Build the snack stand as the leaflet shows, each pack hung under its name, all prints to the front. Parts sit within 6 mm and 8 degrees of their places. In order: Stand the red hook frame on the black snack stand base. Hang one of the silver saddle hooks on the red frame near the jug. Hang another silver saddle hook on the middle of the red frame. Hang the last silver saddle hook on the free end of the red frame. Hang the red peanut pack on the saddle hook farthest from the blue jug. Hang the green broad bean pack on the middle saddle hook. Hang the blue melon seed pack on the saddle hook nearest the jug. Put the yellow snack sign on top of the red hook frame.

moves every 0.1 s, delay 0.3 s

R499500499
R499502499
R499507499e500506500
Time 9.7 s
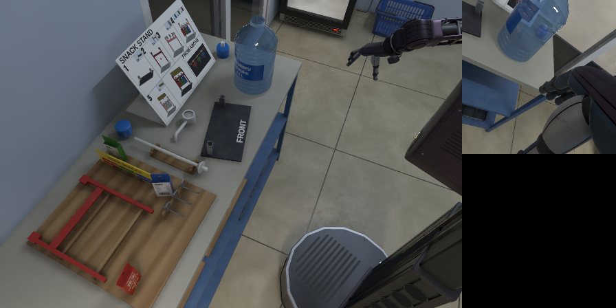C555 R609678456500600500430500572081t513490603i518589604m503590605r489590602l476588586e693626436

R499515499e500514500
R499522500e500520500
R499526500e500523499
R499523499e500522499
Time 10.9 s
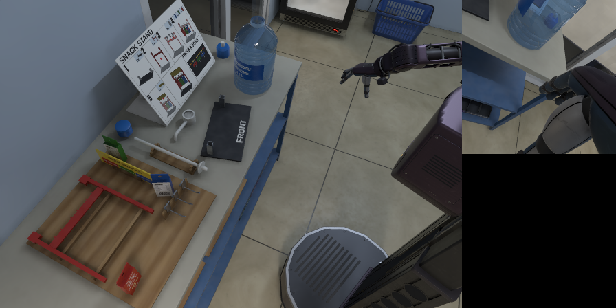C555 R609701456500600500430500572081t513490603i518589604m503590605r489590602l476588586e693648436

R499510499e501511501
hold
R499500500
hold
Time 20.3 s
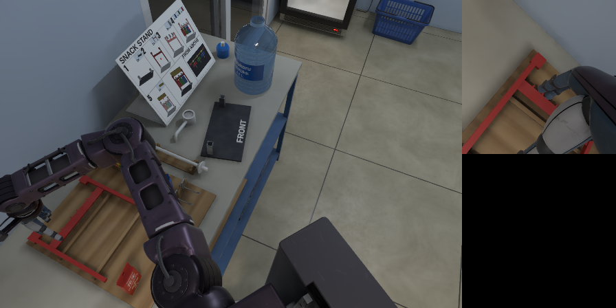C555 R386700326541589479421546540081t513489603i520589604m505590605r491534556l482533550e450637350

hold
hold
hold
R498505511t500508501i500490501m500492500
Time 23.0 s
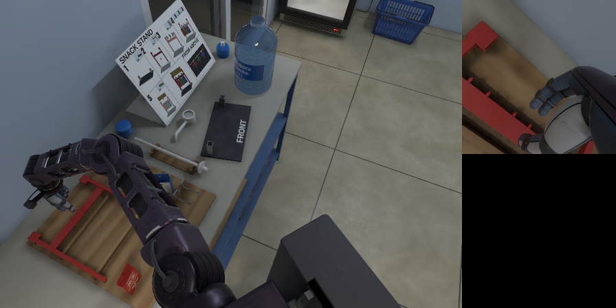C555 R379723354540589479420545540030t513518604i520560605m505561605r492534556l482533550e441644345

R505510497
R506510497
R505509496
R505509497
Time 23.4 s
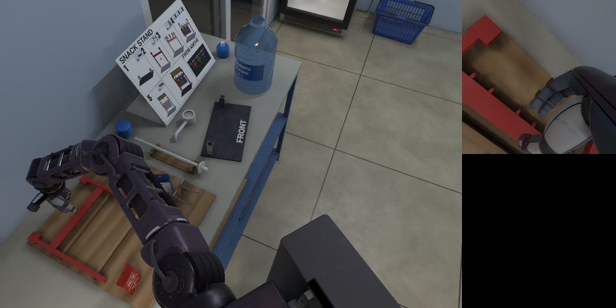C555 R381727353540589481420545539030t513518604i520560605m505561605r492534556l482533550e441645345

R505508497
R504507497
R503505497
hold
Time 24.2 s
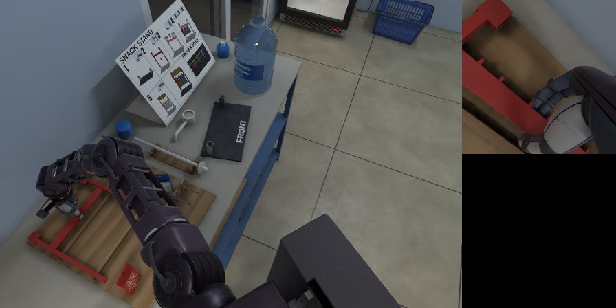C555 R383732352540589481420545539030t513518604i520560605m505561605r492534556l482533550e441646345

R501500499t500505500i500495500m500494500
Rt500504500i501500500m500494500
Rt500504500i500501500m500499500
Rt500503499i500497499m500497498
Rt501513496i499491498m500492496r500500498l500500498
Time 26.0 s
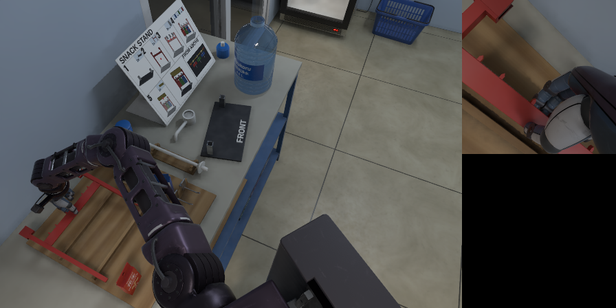C555 R385719351540590481420544540005t513532602i520550604m506550604r492533549l482534544e448639350

R514468492502500505500i498489496m498489495l500501499e527488510
R516469491503500506500e527484508
R519469489504500507500t502516493i498489496m499488495r499501499e530482507
R521468488504499508500
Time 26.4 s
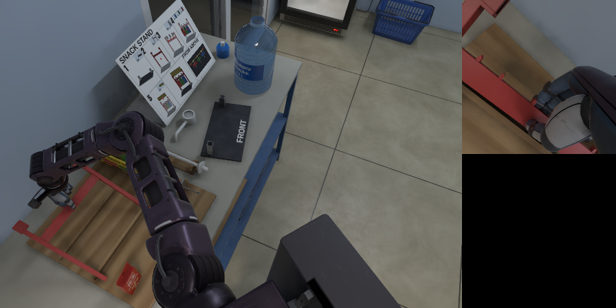C555 R390707349535592483417539541002t513535601i520549604m506549604r492534548l482535543e458633354

R522468488504499510500
R523470488505500511500t502519492i498489496r500501499
R521470488506500511500
R518468489506500511500
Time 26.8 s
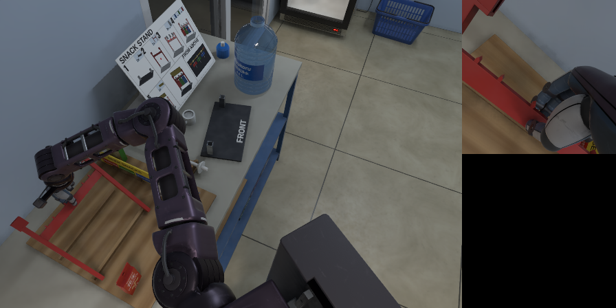C555 R398694345524596489413526542001t513534602i520548604m506548604r491535547l482535543e471625356

R513465492505500511500
R507462495504500509500t502521490i497489496m498488495
R502459498503500507500t503523489i497491496e517495498
R499457499502500504500
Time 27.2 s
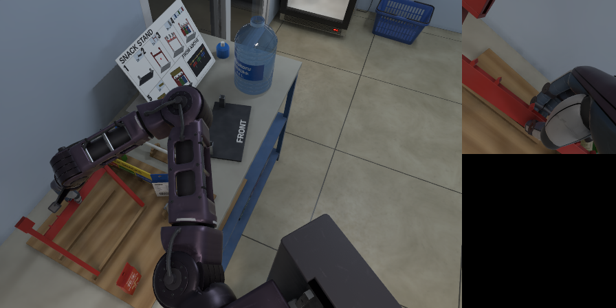C555 R405684342509599496411510544001t513533603i520546604m506547604r491536547l482535543e485619356

R499458499501500502500
R499465499
R499476499
R499488499i499488495
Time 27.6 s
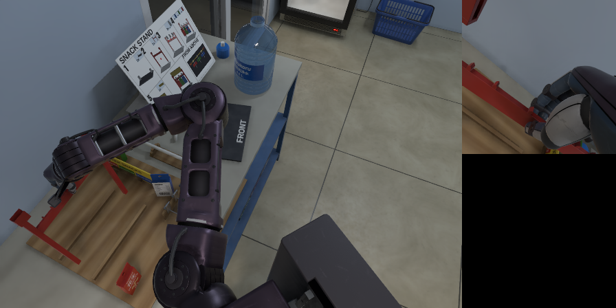C555 R405665342500600500410500544001t513534603i519547605m505547605r491536547l482535543e490616355

hold
hold
hold
R500499498i497490496
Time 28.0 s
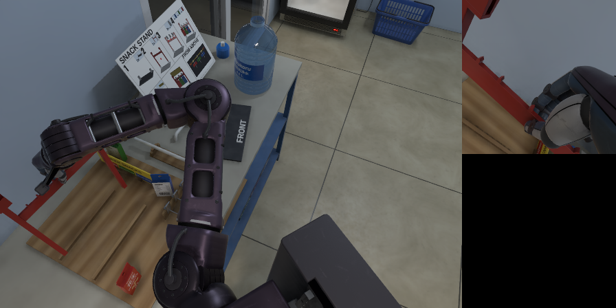C555 R405659342500600500410500544000t513533603i520547605m505546605r491536547l482535543e490615355

R499500498
hold
hold
hold
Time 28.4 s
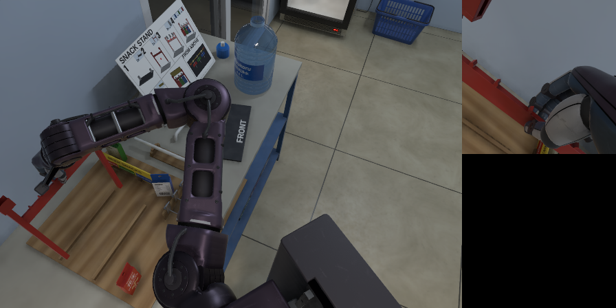C555 R405659342500600500410500544000t513533603i521546605m505546605r491536547l482535543e490615355

R506495507501499501500t502521490i497490496
R511491518501497501500t502520490i497491496m499490495
R517486529500496502500t502520491m499491495
R520484535500495502500
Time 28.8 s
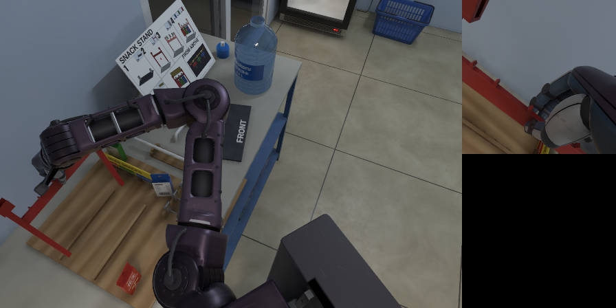C555 R405660342500600500410500544000t513533603i521546605m505546605r491536547l482535543e491615355

R522483538501494502500t501519491e528520500
R523483539502494502500i498492497m499492496e522528502
R522483539501494502500
R522483538501494502500t502518492m500492496
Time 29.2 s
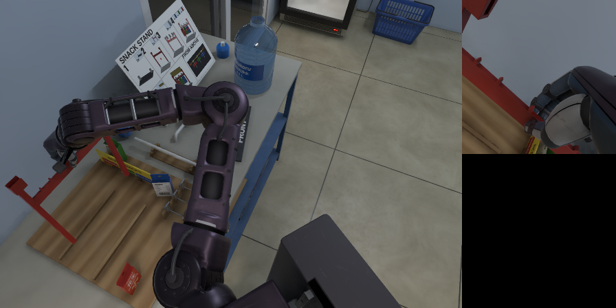C555 R413654357497600501407497537001t513533604i520547605m505546605r491536547l482535543e503619354

R522482538501494502500
R522482538502495502500
R521483538502495502500t501518492e502504500
R521484536501494502500e498501501
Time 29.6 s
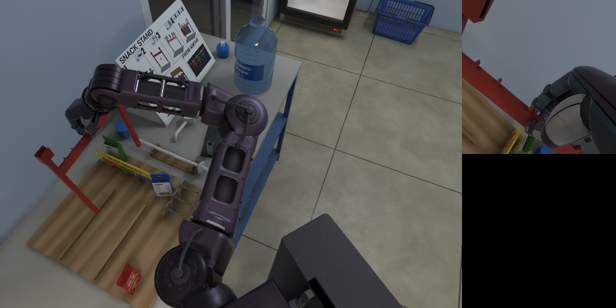C555 R421648372494600501405494530001t513533603i519547605m505546605r491536547l482535543e509626354

R518485531501495502500e496499501
R513488522501497501500
R507492511501498501500
R502496503501499500500
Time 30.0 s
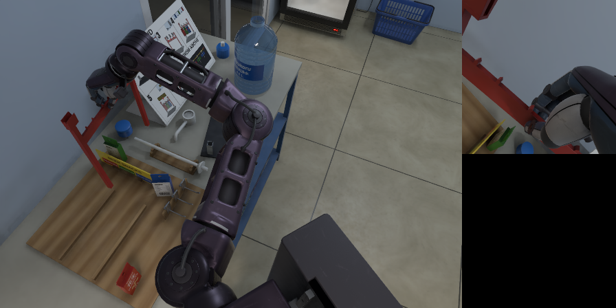C555 R429642388490600501403490522001t513533603i519547605m506546605r491536547l482535543e510627354

hold
hold
hold
hold
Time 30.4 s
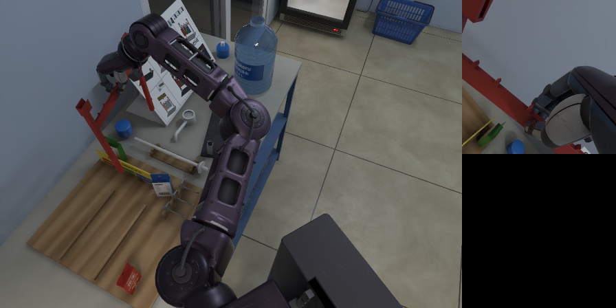C555 R432640393489599502403489520001t513533603i519547605m506546605r491536547l482535543e508627354

hold
R500497497
hold
hold
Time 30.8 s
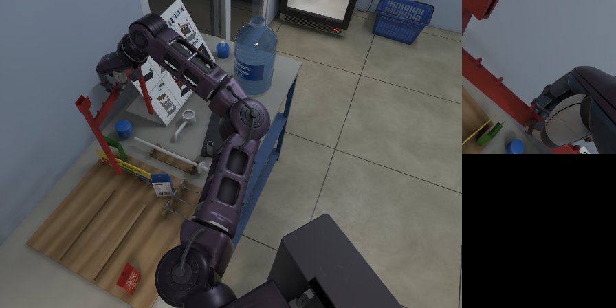C555 R432640393490599502403489520001t513533603i519547605m506546605r491536547l482535543e509627354

hold
B497500500
B489499500
R501498499 B477499500
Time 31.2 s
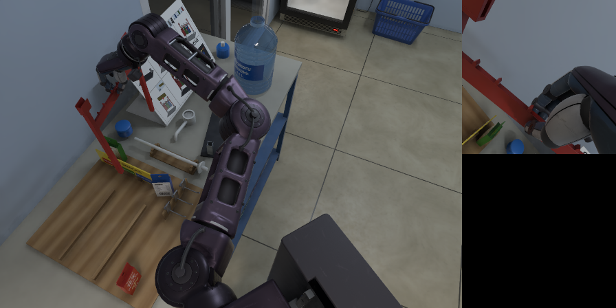C555 R432640393490599502403489520001t513533603i519547605m506546605r491536547l482535543e509627354

B466499500
B456498499
B448497499
B444497500
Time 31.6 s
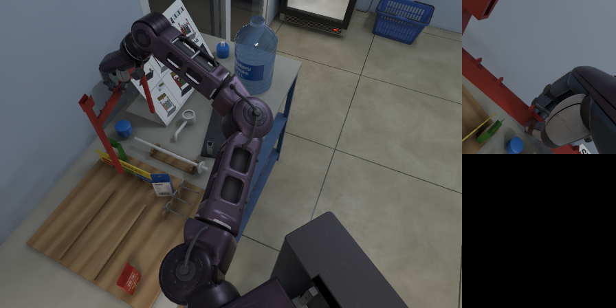C555 R438640397490599502403490520001t513533603i519547605m506546605r491536547l482535543e516627359

B443497500
B444498499
B448498499
B456498500
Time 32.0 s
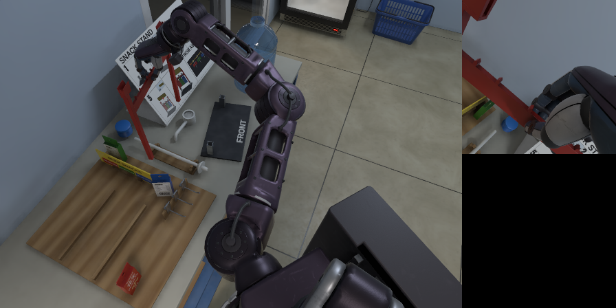C555 R459640410490599502403489520001t513533603i519547605m506546605r491536547l482535543e535627371

B464498500
B475499500
B487499500
hold
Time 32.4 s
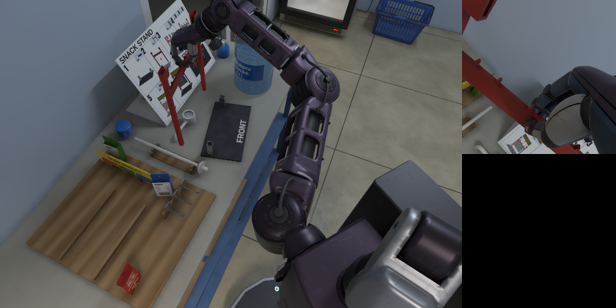C555 R476640420489599502403489520001t513533603i519547605m506546605r491536547l482535543e552627381

hold
hold
hold
hold
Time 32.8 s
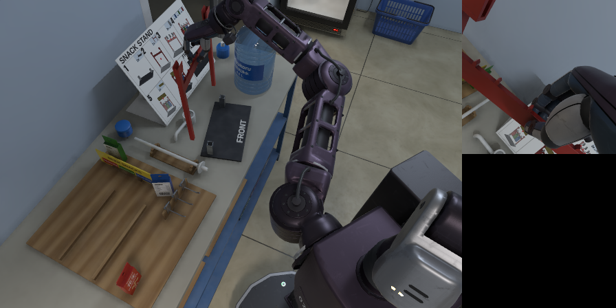C555 R478640422490599502403489520001t513533603i519547605m506546605r491536547l482535543e554627383

hold
hold
R503506505500499500500
R508516514500498501500t500516493i500493497m499493496
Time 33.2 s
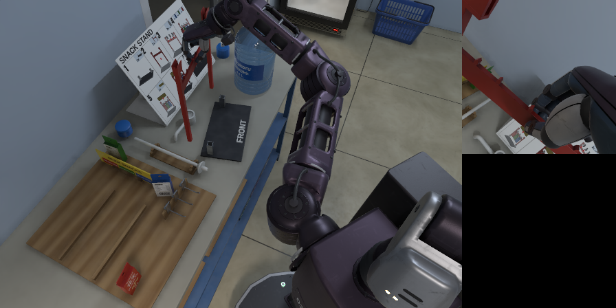C555 R478640422489599502403489520001t513533603i519547605m506546605r491536547l482535543e555627383

R513525524500498502500t500515493
R515530529501497502500i500494498e495517504
R515532530501497502500t500515494e494513503
R516533529501497502500t500514494i499495498e490515504
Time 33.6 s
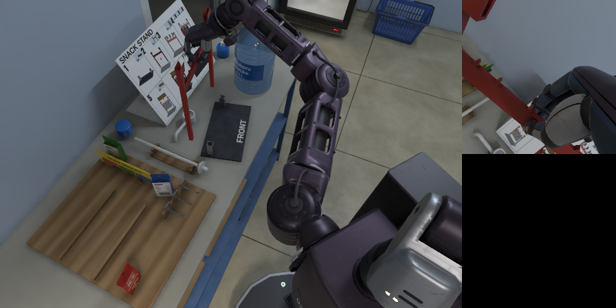C555 R481646428488599501402488518001t513533603i520547605m506547605r491536547l482535543e554632384

R514531525501497501500e486515505
R511528520501498501500e487510503
R506523512i499496499e493506502
R503519504m499493497e497505501
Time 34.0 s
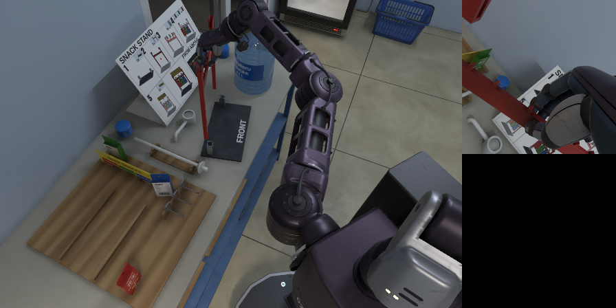C555 R487660441485599501402485513001t512533603i520547605m506547605r491536547l482535543e551638385

R501514499500500500500
R500510498
R500505498t501514495i498494498m499492496
hold
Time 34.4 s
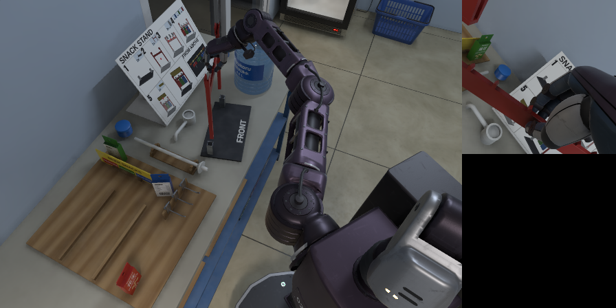C555 R489669444484599502402484513001t512533603i521547605m506547605r491536547l482535543e550641386

hold
hold
hold
hold
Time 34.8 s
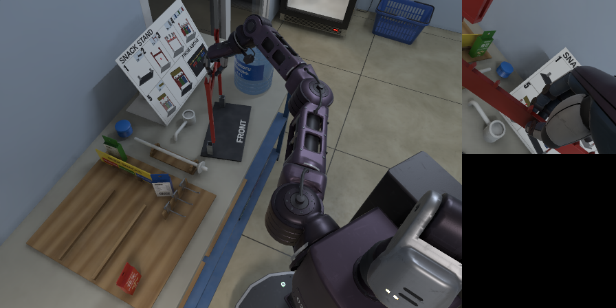C555 R489671444484599501402484513001t512533604i520547605m505548606r491536547l482535543e550642386

R500497497499502500500
R500496497499503500500
R500496497498504500500t502514494i499493497
R500497497498503500500
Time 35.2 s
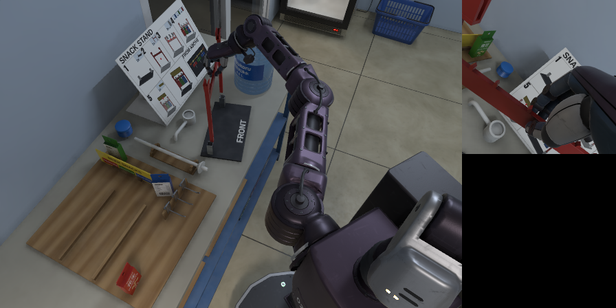C555 R489671444484599501402484513001t512534604i520547606m505547606r491536547l482535543e550642385

R500497497499503499500
hold
R500497498500501500500
hold
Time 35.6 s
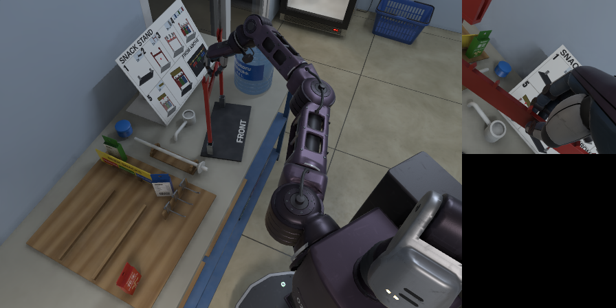C555 R489671444484599499403485518001t512534604i520547605m505547606r491536547l482535543e551641385

hold
hold
R500499498
R500501498
